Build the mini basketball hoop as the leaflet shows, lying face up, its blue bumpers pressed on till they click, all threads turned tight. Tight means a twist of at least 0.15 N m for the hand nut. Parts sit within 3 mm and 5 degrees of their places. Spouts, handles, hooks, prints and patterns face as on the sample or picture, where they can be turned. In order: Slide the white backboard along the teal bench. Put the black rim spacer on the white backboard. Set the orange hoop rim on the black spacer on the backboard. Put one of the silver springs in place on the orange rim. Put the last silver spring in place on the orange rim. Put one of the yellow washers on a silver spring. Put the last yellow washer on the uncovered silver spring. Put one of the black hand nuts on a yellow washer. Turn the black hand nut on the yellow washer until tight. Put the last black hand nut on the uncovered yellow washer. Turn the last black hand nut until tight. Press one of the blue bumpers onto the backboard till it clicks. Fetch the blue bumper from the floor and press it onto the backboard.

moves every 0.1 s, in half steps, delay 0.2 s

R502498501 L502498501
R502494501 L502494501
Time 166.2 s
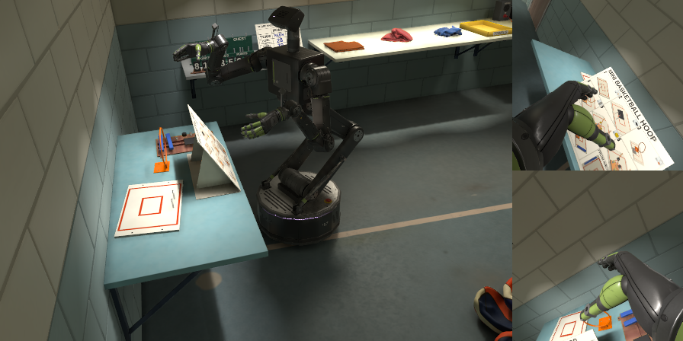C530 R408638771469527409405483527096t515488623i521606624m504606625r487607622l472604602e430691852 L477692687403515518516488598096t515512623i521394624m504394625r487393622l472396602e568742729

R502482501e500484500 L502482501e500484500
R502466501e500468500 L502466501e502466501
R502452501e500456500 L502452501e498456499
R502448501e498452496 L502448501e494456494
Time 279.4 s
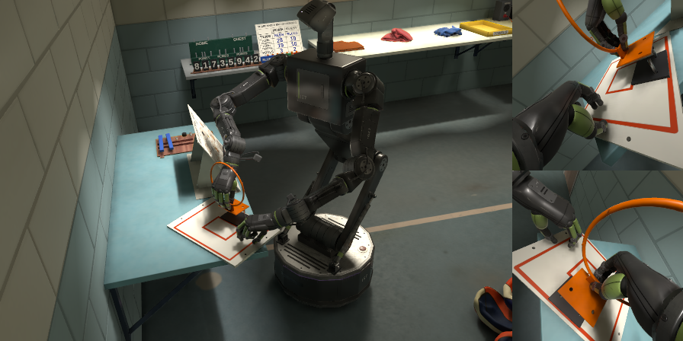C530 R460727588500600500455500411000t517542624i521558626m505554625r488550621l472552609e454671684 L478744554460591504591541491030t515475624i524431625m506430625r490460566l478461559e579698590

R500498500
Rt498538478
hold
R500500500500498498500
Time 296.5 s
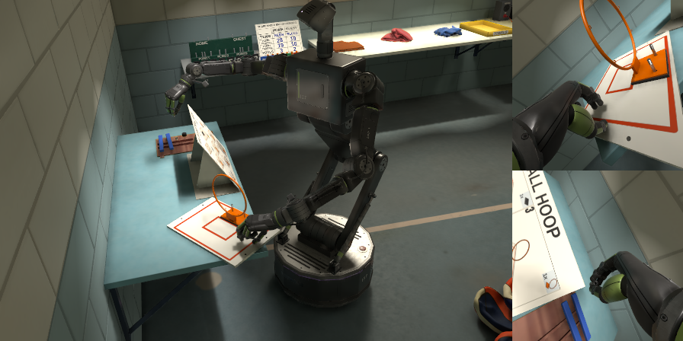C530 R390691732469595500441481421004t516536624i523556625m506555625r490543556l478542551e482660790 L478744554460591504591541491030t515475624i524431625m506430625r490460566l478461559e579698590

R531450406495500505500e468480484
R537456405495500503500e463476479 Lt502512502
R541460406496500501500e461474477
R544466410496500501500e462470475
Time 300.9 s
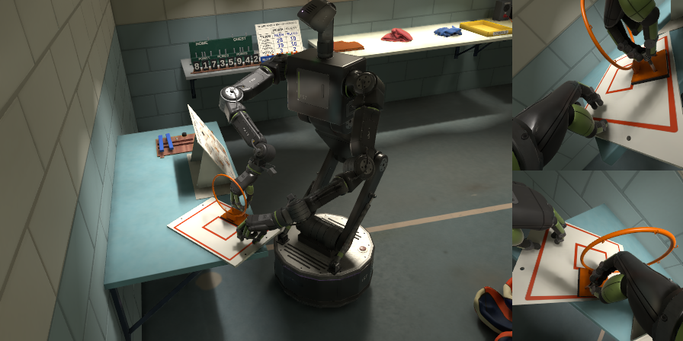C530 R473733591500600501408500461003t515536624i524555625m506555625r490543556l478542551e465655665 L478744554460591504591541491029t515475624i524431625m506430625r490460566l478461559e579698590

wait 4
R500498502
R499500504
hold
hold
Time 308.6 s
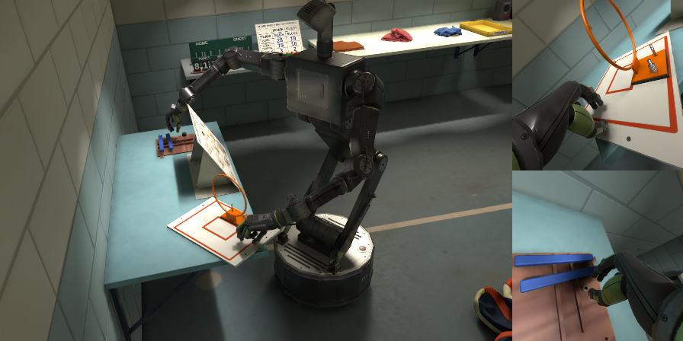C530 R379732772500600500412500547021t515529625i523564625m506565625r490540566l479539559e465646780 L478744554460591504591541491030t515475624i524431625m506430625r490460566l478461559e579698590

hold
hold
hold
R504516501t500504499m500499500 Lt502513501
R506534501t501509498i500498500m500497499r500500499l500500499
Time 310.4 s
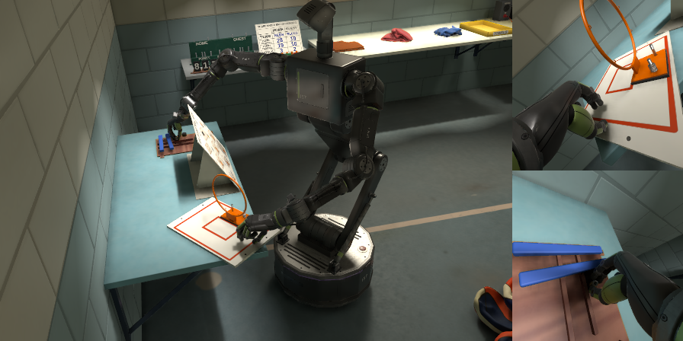C530 R380743772500600499412500547009t515535624i523559625m507558625r490540566l479539560e459646775 L478744554460591504591541491030t515475624i524431625m506430625r490460566l478461559e579698590

Ri500497500m500501500
Rt500506498i500499499m500499499r500500499l500500499
Rt501512497i499499499m499498498r500500497l500500498
Rt501511497l501500497
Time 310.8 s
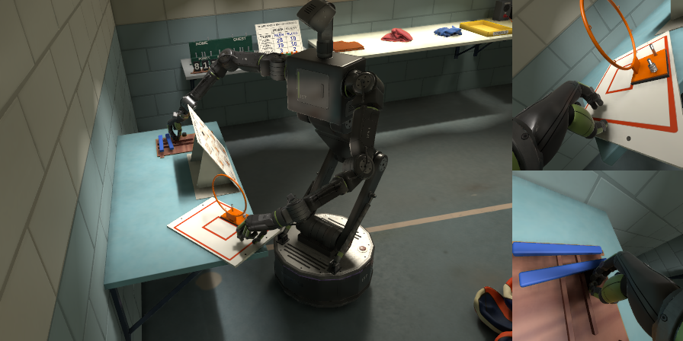C530 R380743772500600499412500547008t515534625i524556625m507556625r490540566l479539560e460646775 L478744554460591504591541491029t515475624i524431625m506430625r490460566l478461559e579698590

Rt500508498i499497499m500496498r500500497
Rt500506498r500500497l501501497
Rr500500497
Rr500500497l500500498
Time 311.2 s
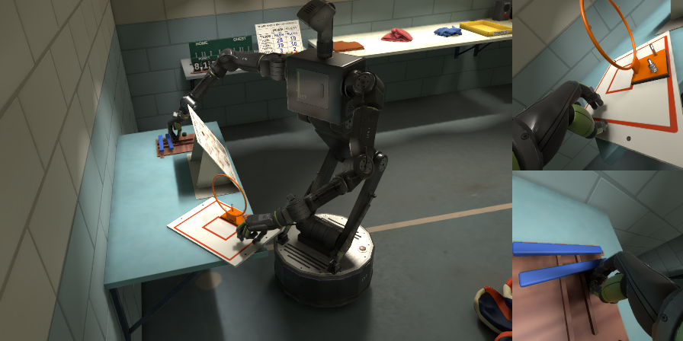C530 R380743772500600499412500547005t516538624i523558625m506557625r490540563l479539557e460646775 L478744554460591504591541491029t515475624i524431625m506430625r490460566l478461559e579698590

Rr500500497l500500498
hold
Rr500501498l500501498 Lt502511502
hold
R502488498
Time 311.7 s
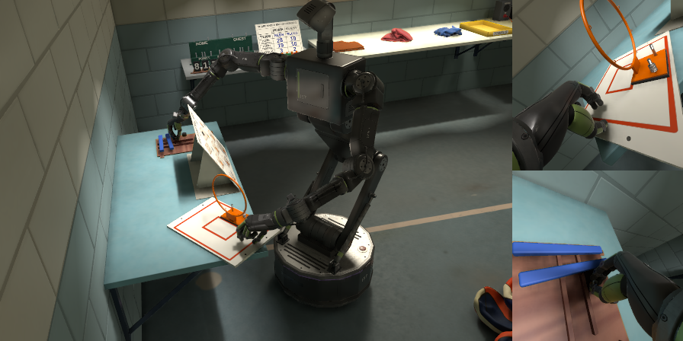C530 R380743772500600499412500547005t516537624i524558625m507557625r490540559l479540553e459646775 L478744554460591504591541491029t515475624i524431625m506430625r490460566l478461559e579698590

R500470500r500501499l500501499
R500454498
R501448494500500502500 Lt501512502
R501444482497498504500r499501499
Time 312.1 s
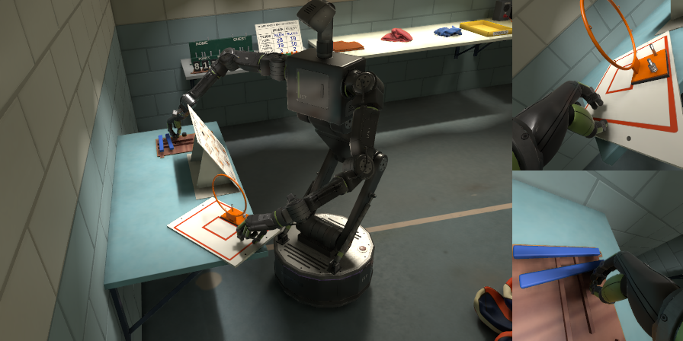C530 R380738772500600499412500547005t516537624i524558625m507557625r490541557l478541552e462646778 L478744554460591504591540491029t515475624i524431625m506430625r490460566l478461559e579698590

R500438464497496506500
R502430443497494508500
R504424430494494509500 Lt501513501
R506424422494492509500t500508497i499495498m499495498r500501499l500500499
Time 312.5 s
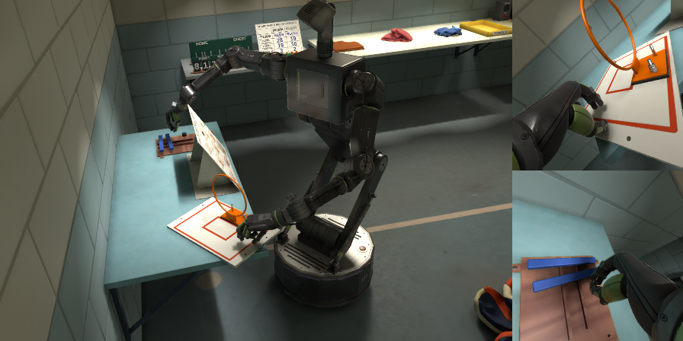C530 R379727767497600498411498546005t516537624i524558625m507557625r490542557l478542552e467645782 L478744554460591504591541491029t515475625i524431625m506430625r490460566l478461559e579698590

R508426418494492511500t500509497
R513428415494492511500t500510497i499494498
R517430416494492511500i499495498 Lt501513501
R521434414494492511500
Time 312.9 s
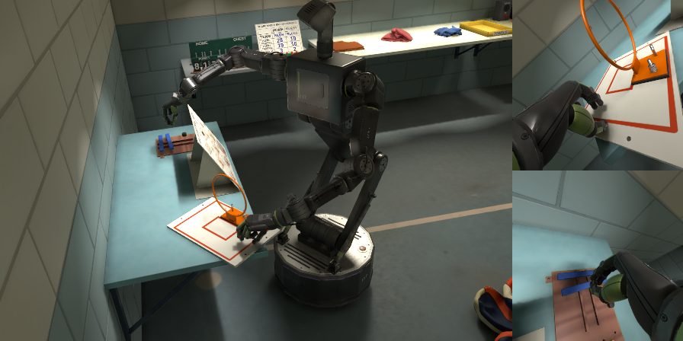C530 R381711750489599493409493541004t515537624i523557625m506556625r490543556l478542551e471645785 L478744554460591504591541491029t515475625i524431625m506430625r490460566l478461559e579698590

R524436413494492511500
R528440410496492509500t501508497
R532444410496492509500t500506498i499497499m500497499
R536446409496492509500
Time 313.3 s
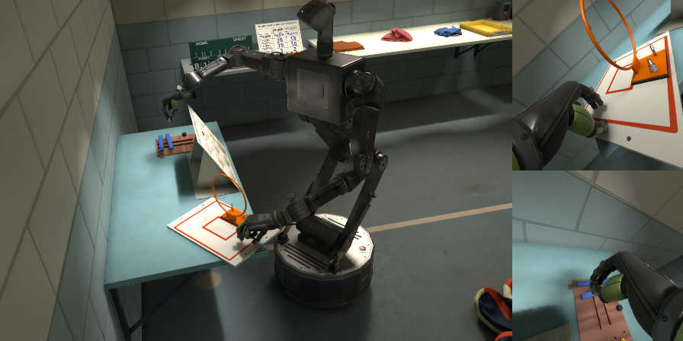C530 R386695730480597488408486535004t515537624i523557625m506556625r490543556l478542551e470645784 L478744554460591504591541491029t515475624i524431625m506430625r490460566l478461559e579698590

R540450410495492507500 Lt500513500
R543454408495492507500
R547458409495490507500
R551460409497490506500
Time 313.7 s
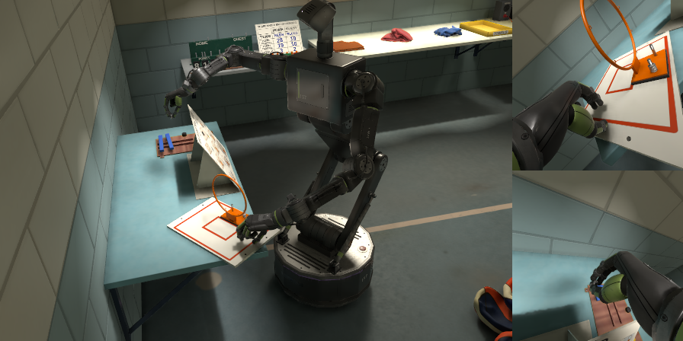C530 R394685710475595483407480531005t515537624i523557625m506556625r490543556l478542551e464644779 L478744554460591504591540491030t515475623i524431625m506430625r490460566l478461559e579698590

R555464410497490504500 Lt500513502
R557468411496490501500
R560472411496490501500 Lt501512502
R562478412496490499500e460480440
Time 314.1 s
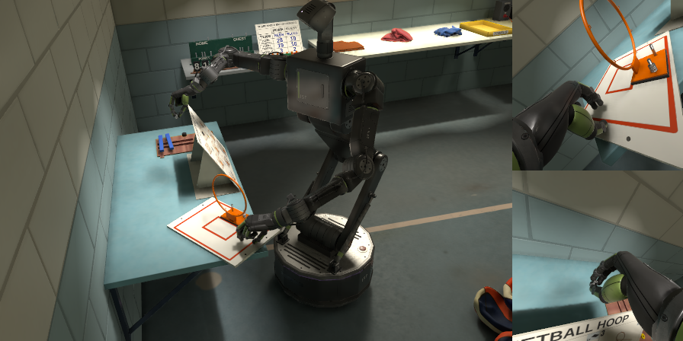C530 R405677691473594479405478524005t515537624i523557625m506556625r490543556l478542551e456642770 L478744554460591504591541491030t515476623i524431625m506430625r490460566l478461559e579698590

R564484412496490497500e461474436
R564488414498490498500 Lt501512502
R568496417498490498500
R568504415499490496500e469476413
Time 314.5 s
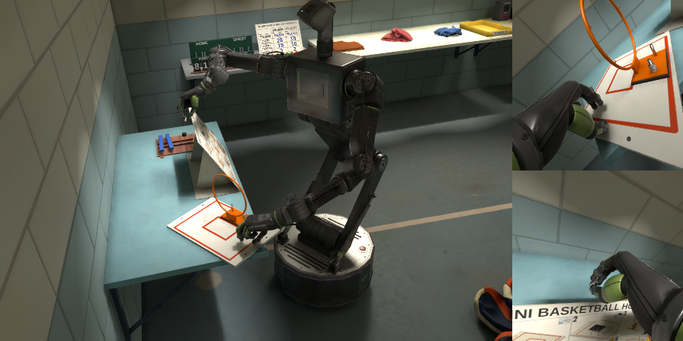C530 R419673672475593475404479518005t515537624i523557625m506556625r490543556l478542551e447637756 L478744554460591504591541491030t515475624i524431625m506430625r490460566l478461559e579698590

R568512417501490494500 Lt500512502
R567518419501492494500
R567530419501494492500
R559536429503494492500t500507498i500496499m500495498
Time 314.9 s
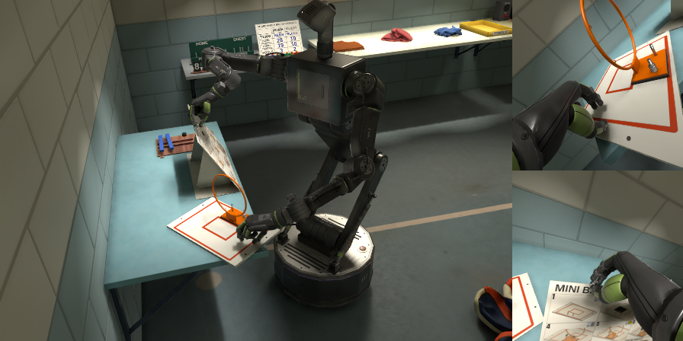C530 R433676654480594473402482511005t515537624i523557625m506556625r490543556l478542551e441634735 L478744554460591504591540491029t515475624i524431625m506430625r490460566l478461559e579698590

R547534443505496493500t500508498
R534530457503498494500t500507498m500496498e501504437
R526524468503498496500
R526530468503498494500t500508498
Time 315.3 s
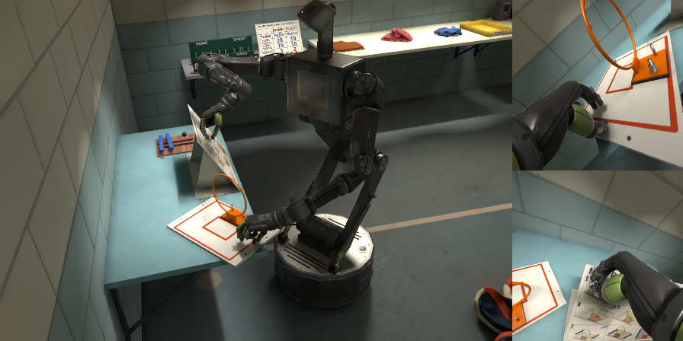C530 R444684641485596475401487508005t515537624i524557625m506556625r490543556l478542551e440635717 L478744554460591504591540491029t516475624i524431625m506430625r490460566l478461559e579698590

R534548457507500493500m500496498
R540562446510502492500
R541574440512502492500t500509497
R539580442514502492500i499495499m500495498e528538412
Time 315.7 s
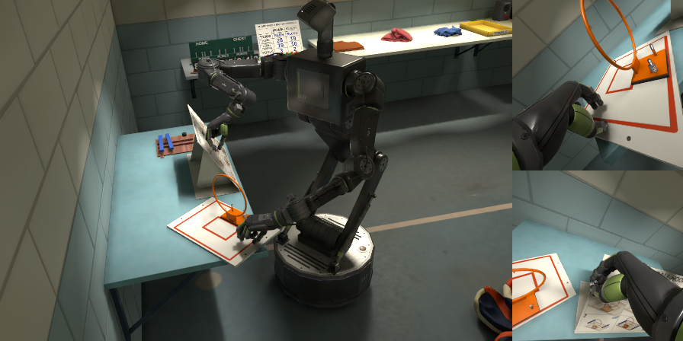C530 R451694632490597480401492507005t515537624i524557625m506556625r490543556l478542551e441640704 L478744554460591504591540491029t515475624i524431625m506430625r490460566l478461559e579698590

R536584444516504491500t501510496i499495498e533538415
R532586445518506491500e539544420 Lt499513501
R528588444518506493500e547548421
R520574434513504494500
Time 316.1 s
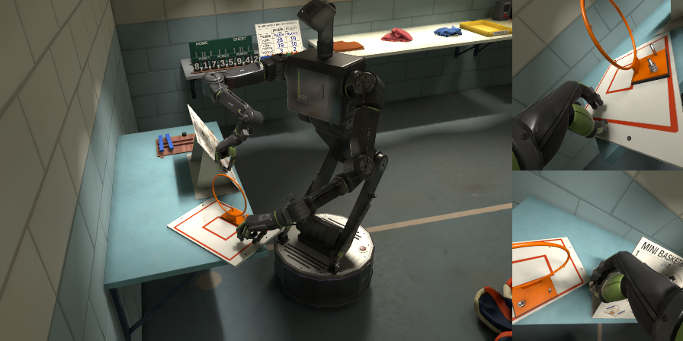C530 R459712619497600492401497510004t515537624i524556625m507556625r490543556l478542551e448649685 L478744554460591504591541491029t516475624i524431625m506430625r490460566l478461559e579698590

R508550418509502497500
R501534425504502499500 Lt498513502
R498534453
R496528479
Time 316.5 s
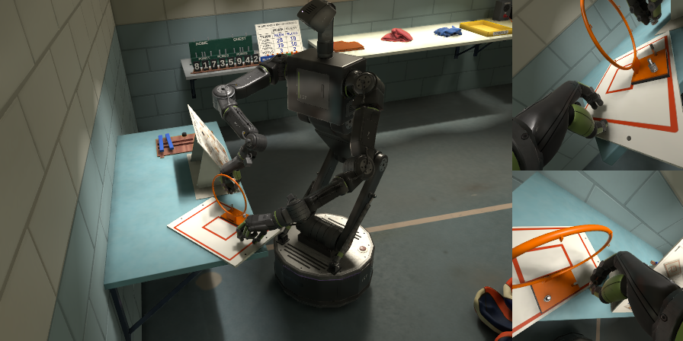C530 R462725604500600501401500512004t515537624i524556625m507556625r490543556l478542551e460657670 L478744554460591504591541491029t516475624i524431625m506430625r490460566l478461559e579698590

R497512495
hold
R498498502
hold
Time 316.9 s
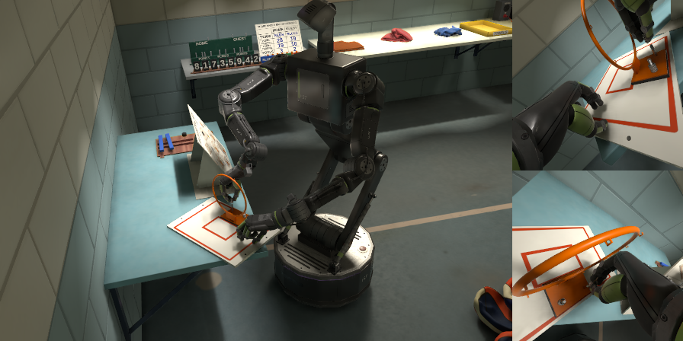C530 R461729601500600500401500512004t515537624i524557625m507556625r490543556l478542551e463659668 L478744554460591504591541491029t515475624i524431625m506430625r490460566l478461559e579698590

R500502500 Lt498514501
R500506500
R500508500
R500508502
R500508502
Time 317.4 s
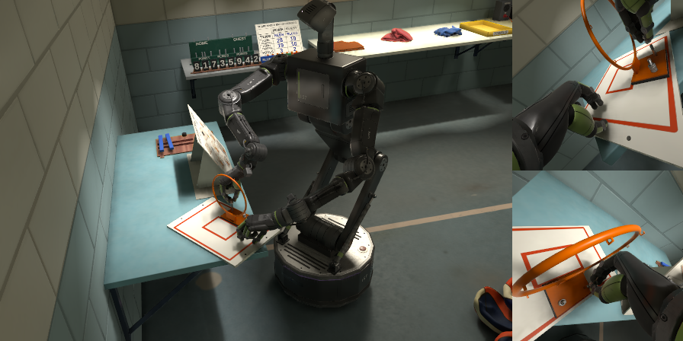C530 R461730601500600500401500512004t515537624i524557625m507556625r490543556l478542551e463660668 L478744554460591504591541491029t515475624i524431625m506430625r490460566l478461559e579698590

R500508502 Lt497515501
R500506500t501509497m499494497
hold
hold
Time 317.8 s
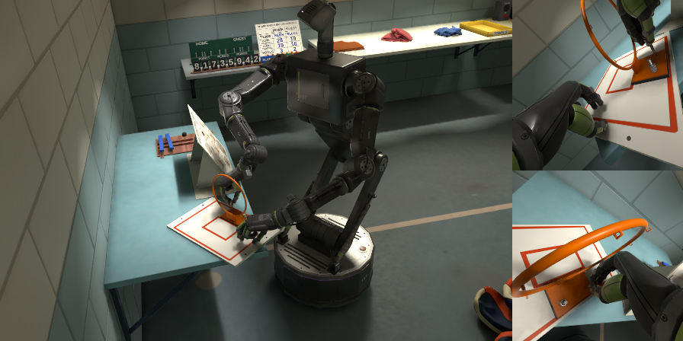C530 R461732601500600500401500513004t515537624i524556625m507556625r490543556l478542551e464661668 L478744554460591504591541491029t515475624i524431625m506430625r490460566l478461559e579698590

R502494502
R502486502
R500486502t501507498m500496498
Rt500506499i499497499m500497499
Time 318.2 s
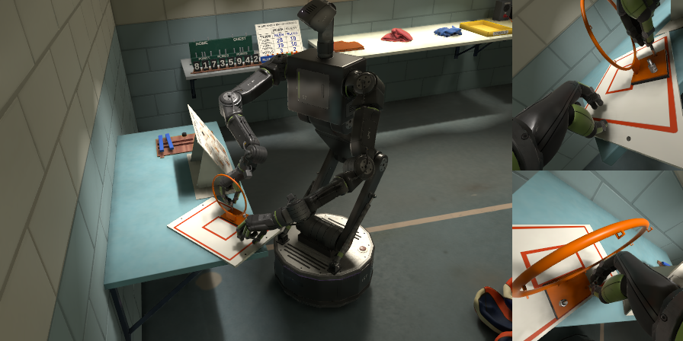C530 R461731601500600500401500512004t516537624i524557625m506555624r490543556l478542551e463660668 L478744554460591504591541491029t515475624i524431625m506430625r490460566l478461559e579698590

hold
hold
hold
hold
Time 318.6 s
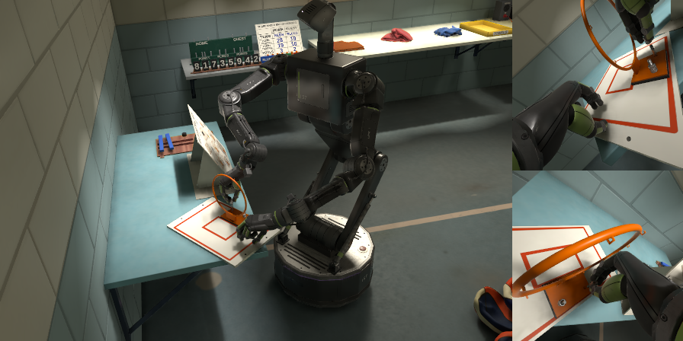C530 R461730601500600500401500512005t516537624i524557625m506556625r490543556l478542551e463660668 L478744554460591504591541491029t515475624i524431625m506430625r490460566l478461559e579698590

R500500502 Lt498515500
hold
R500500502
hold
Lt498514502
hold
R500500502
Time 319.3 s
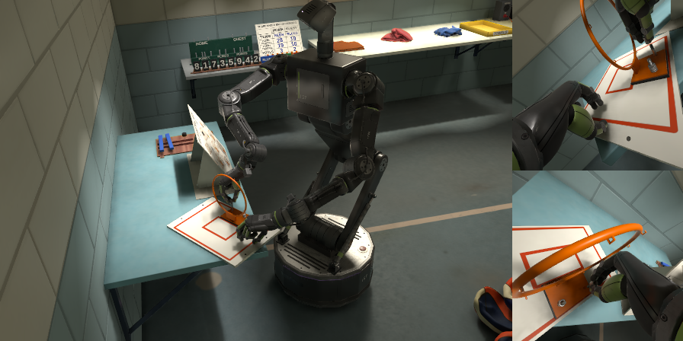C530 R461730601500600500401500512005t516537625i524557625m506556625r490543556l478542551e463660668 L478744554460591504591541491030t515475623i524431625m506430625r490460566l478461559e579698590

R500506502
R502510500 Lt499513502
R502510500
R500506500
R500502502
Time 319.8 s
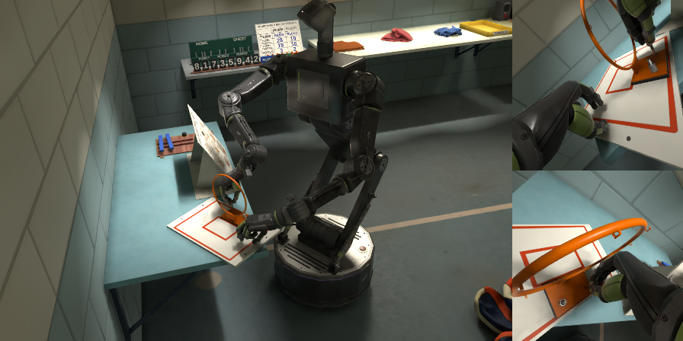C530 R461732601500600500401500512005t516537625i524557625m506556625r490543556l478542551e463661668 L478744554460591504591541491029t515475624i524431625m506430625r490460566l478461559e579698590

hold
hold
hold
R500514500
R502528500
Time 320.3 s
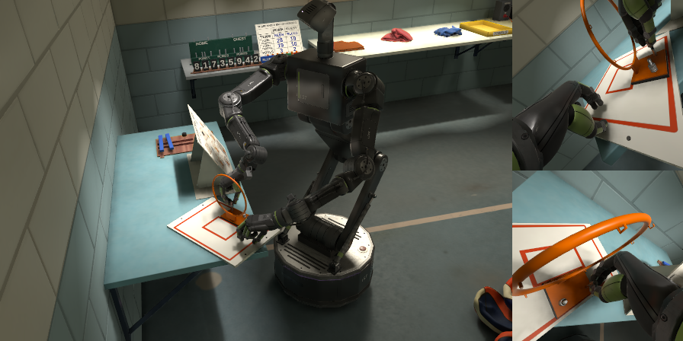C530 R461733602500600500401500512005t516537625i524557625m506556625r490543556l478542551e463662668 L478744554460591504591541491029t515475624i524431625m506430625r490460566l478461559e579698590

R502530502
R502522502
R500512500
R500502500t500505498i499497499m500498499
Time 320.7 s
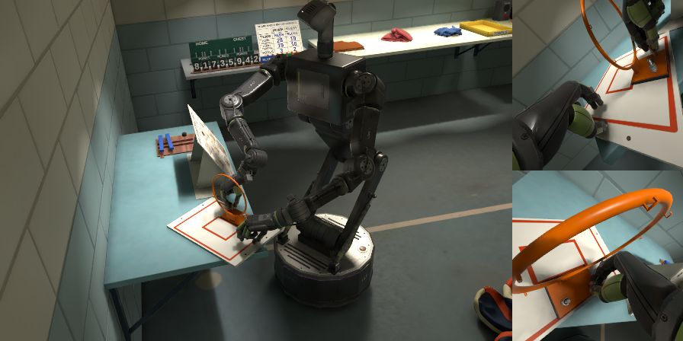C530 R461737602500600500401500513005t516537625i524557625m506556625r490543556l478542551e465664668 L478744554460591504591541491029t515475624i524431625m506430625r490460566l478461559e579698590

Rt500502500i500499500m500499500 Lt498514502
R500496502t500499500i500501500m500501500
Rt500497500i500503500m500503500
Rt500496500i500504500m500504500
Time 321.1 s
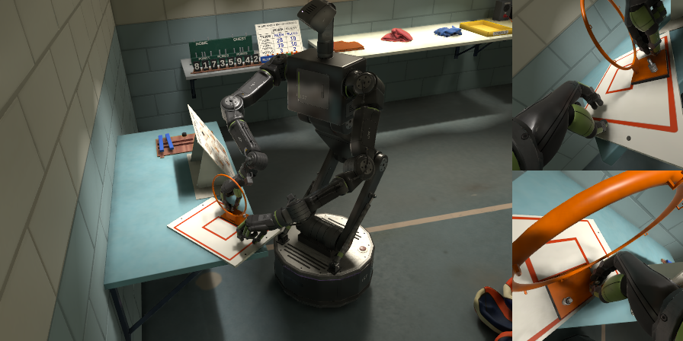C530 R461739601500600500401500512005t516536624i524557625m506556625r490543556l478542551e465665667 L478744554460591504591541491029t515475624i524431625m506430625r490460566l478461559e579698590

Rm500503500
Rt500498500i500501500m500502500r500499502l500499501
R500496500m500502500r500500504l501497503
R500480502r500499504l501498505 Lt498515501
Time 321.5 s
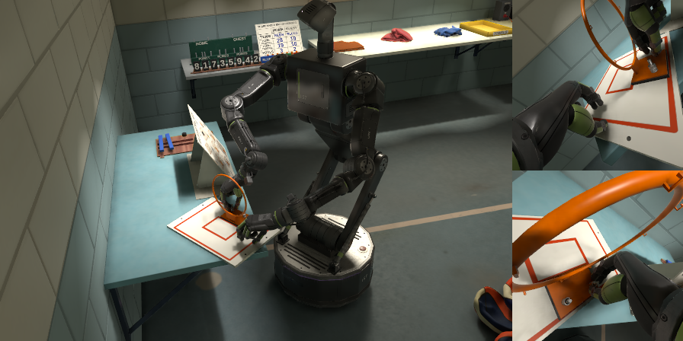C530 R461739602500600500401500513013t515532625i524561625m506560625r490543556l478542551e465665668 L478744554460591504591541491029t515475625i524431625m506430625r490460566l478461559e579698590

R501462504r500498506
R500454520i500501500r500498505
R501456539r500499504l500501503
R501458561498498500500
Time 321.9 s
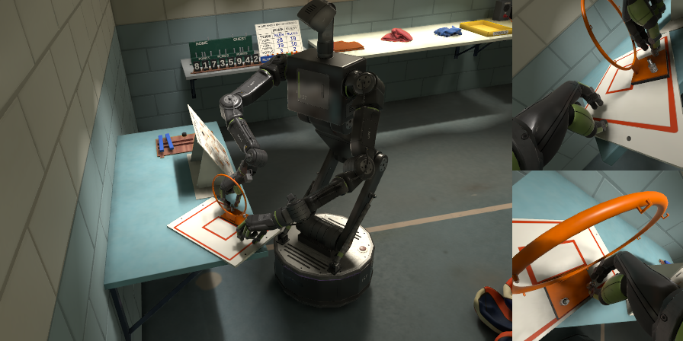C530 R461734602500600500401500512014t515532625i524561625m506561625r490541562l478539556e462662669 L478744554460591504591541491029t515475624i524431625m506430625r490460566l478461559e579698590

R503460572496496501500r500500502l500500502e452476554
R500462559496496501500e461474546
R498466534496496501500l501500501
R498478514l501500501
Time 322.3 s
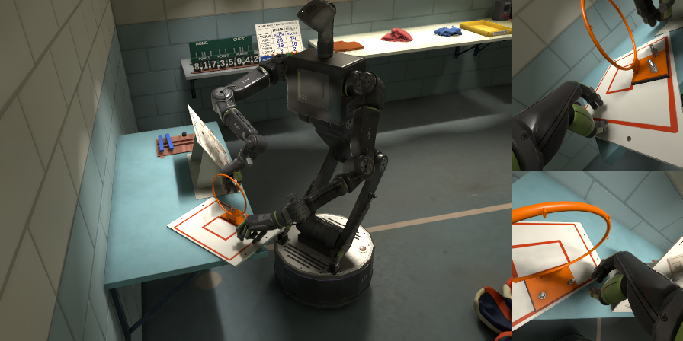C530 R462725615498600497401499510015t515532625i524562625m506562625r490540565l478540558e453657680 L478744554460591504591541491029t515475624i524431625m506430625r490460566l478461559e579698590

R499492504500498500500
Rl500499501
Lt498515500
hold
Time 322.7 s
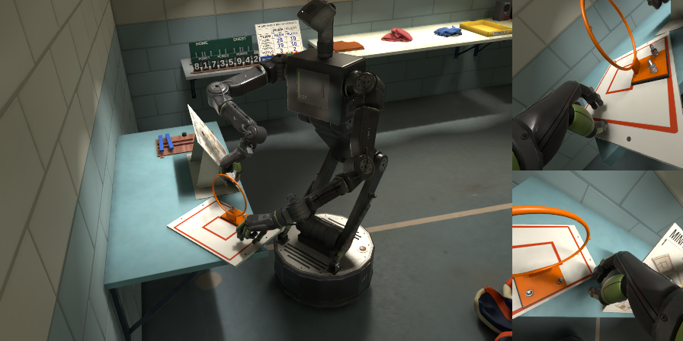C530 R461721618498600496400498508015t515532625i524562625m506562625r490540566l479540559e451655682 L478744554460591504591541491030t515475624i524431625m506430625r490460566l478461559e579698590

Rt499496501i499506502m500497498
Rt499482502i498521503m499486485
Rt499467501i497534501m499482468 Lt498514502
Rt500462498i494536497m499488459
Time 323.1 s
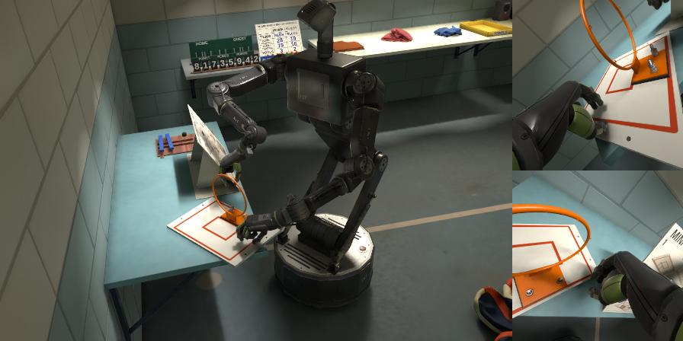C530 R461721618498600496400499508018t515530625i524565626m506560624r490540566l478539560e451655682 L478744554460591504591541491030t515476623i524431625m506430625r490460566l478461559e579698590

Rt501472496m500496469
Ri495511497m501499484
Rm501498493
Ri498501499m501500495 Lt499513501
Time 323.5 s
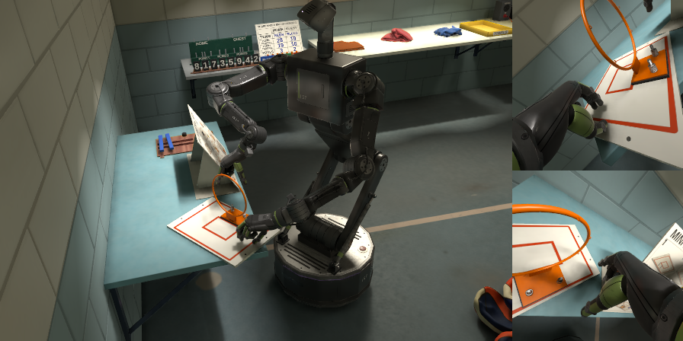C530 R461721618498600496400499508069t515490624i517605624m505544579r490540566l478539560e451655682 L478744554460591504591541491030t515475624i524431625m506430625r490460566l478461559e579698590

hold
Lt499513502
hold
hold
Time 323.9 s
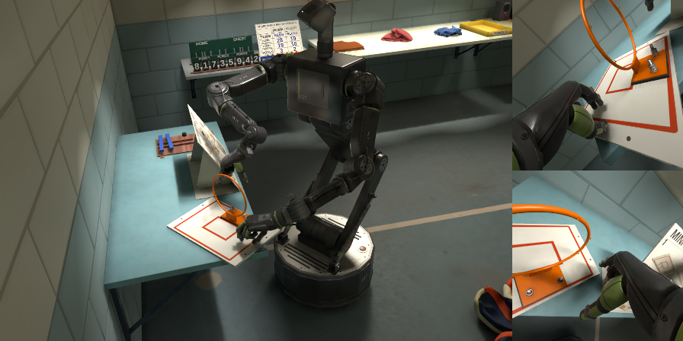C530 R461721618498600496400499508070t515488623i515602625m506543574r490540566l478539560e451655682 L478744554460591504591541491029t515475624i524431625m506430625r490460566l478461559e579698590

hold
hold
hold
hold
hold
hold
hold
hold
hold
hold
Lt498514501
hold
hold
hold
hold
hold
hold
hold
hold
hold
hold
hold
hold
hold
Lt498514501
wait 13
R493478505498498502500t500508501i500496500
R486454512495494505500t500516500i500489500
R476428518490492508500t500516497
R468412523490490510500t500514492e471444548
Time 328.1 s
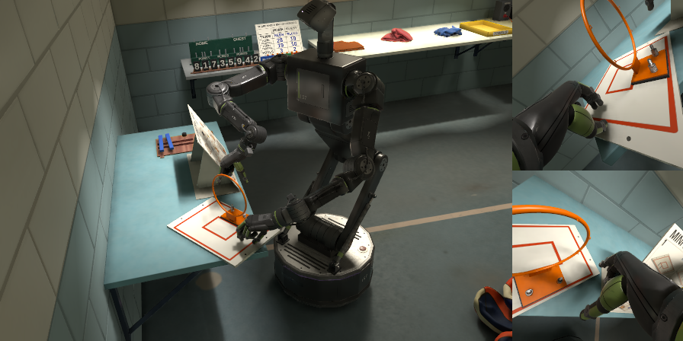C530 R460718618497600495400498507064t515492624i515598626m506544574r490540566l478539560e449653684 L478744554460591504591541491029t515475624i524431625m506430625r490460566l478461559e579698590

R460404529490490510500t500514484i499492489
R459406535490490510500t500511486i500488482 Lt499514501
R456410543490490512500t501511490i501489484
R453414547492492513500t501510496i502491491e482452578
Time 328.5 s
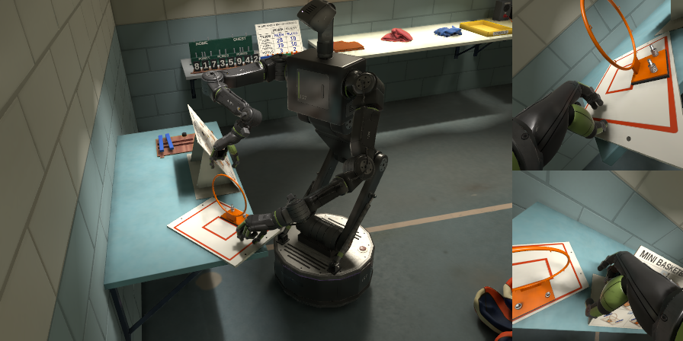C530 R454702623491599488400491501040t516511616i515588624m506544574r490540566l478539560e445644693 L478744554460591504591541491029t515475624i524431625m506430625r490460566l478461559e579698590

R455424547494494509500t500502499i500501501
R460438544497496508500t500503499i500499499m500500499r500500499l501500499
R469456537499498506500t500501500i501495499m499500500r500499500l501500500
R476466530499500506500i501492498m500500501r500500501 Lt499513502
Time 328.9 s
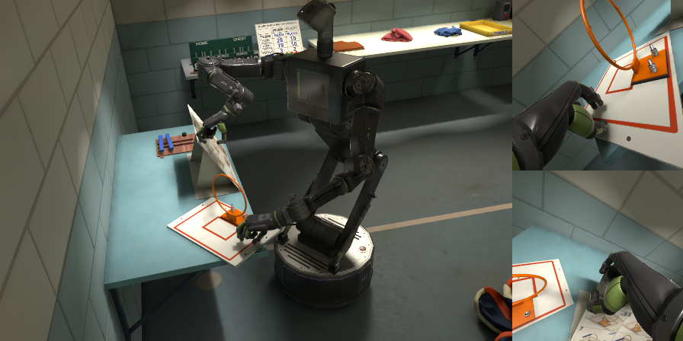C530 R443684632484597481402483496022t517522606i516575608m506544574r490540566l478539560e441635710 L478744554460591504591541491030t515475624i524431625m506430625r490460566l478461559e579698590

R475466536499500506500i500495500m500500501r500500501
R467458549499500506500t500499500i500499500
R457456568499500506500t500503499i500498499m500500498r500500498l500501499
R451456581501502506500t500499500i500499500m500500499r500500499l500501500e513492598
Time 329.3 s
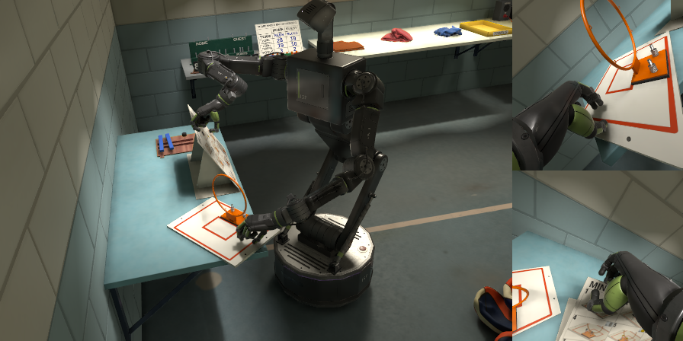C530 R437675640480596479402479495019t517523606i517570607m506544575r490540566l479539560e440632721 L478744554460591504591541491030t515475624i524431625m506430625r490460566l478461559e579698590

R452460587501504506500t500501499i500496499m500500499r500500499l500500499e521494601
R454466589503504505500t500500501i500499500m500500501r500500501l500500501
R457476594506506503500i500501501
R460482597506508503500
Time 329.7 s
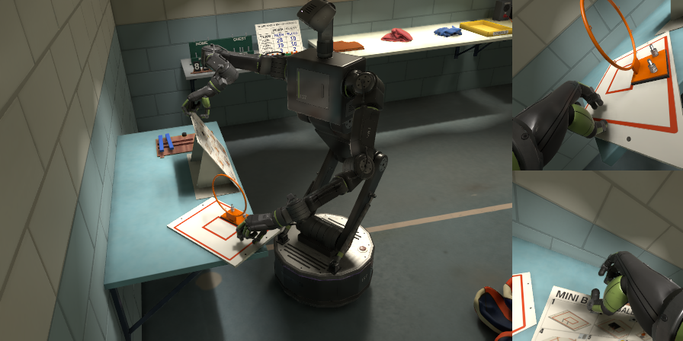C530 R425666659475595480404474497017t517524606i517568607m506544573r490540565l479539559e444632747 L478744554460591504591541491030t515475624i524431625m506430625r490460566l478461559e579698590

R464490599506508501500
R466496600506508501500
R470504600506508501500 Lt500513501
R472510601506508499500
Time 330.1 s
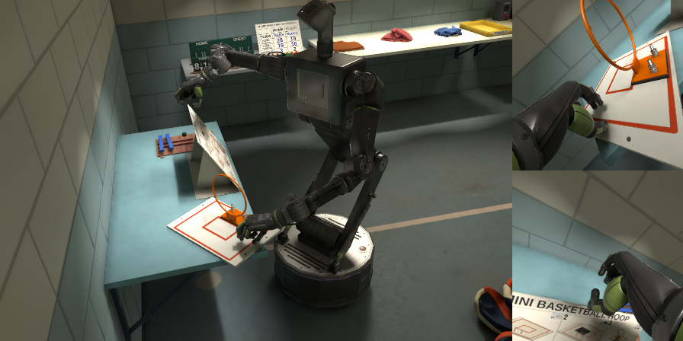C530 R417663678473595484404473500017t517525607i517569608m506544574r490540566l479539560e450636762 L478744554460591504591540491030t515475624i524431625m506430625r490460566l478461559e579698590

R476518601508508499500
R480524602508510499500
R484530601509510497500e567534557
R489536596509508497500e567534548
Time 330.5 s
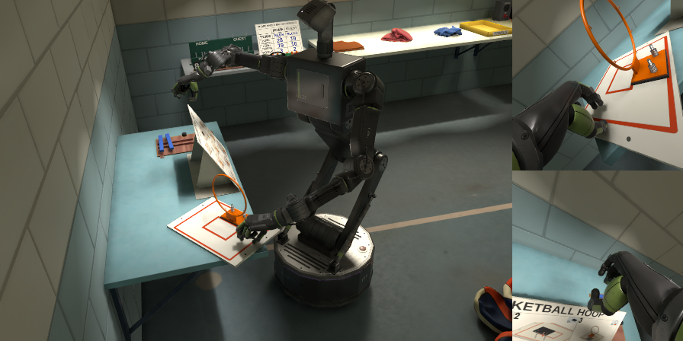C530 R410666704473596491404473505017t517525607i517569608m506544574r490540566l479539560e466645781 L478744554460591504591541491030t515475624i524431625m506430625r490460566l478461559e579698590

R494536580507506497500
R498534567507506497500
R499528549
R501526539502504498500
